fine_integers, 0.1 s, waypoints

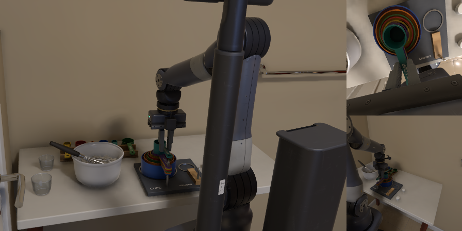R 366 9 972, -1 0 -100, -23 -97 0, 15. Base. Camera -577 593 1491, 79 -51 -35, -52 -85 7
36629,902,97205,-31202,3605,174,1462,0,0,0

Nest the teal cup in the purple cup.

36640,904,96922,-31199,3607,153,868,23,10,-7
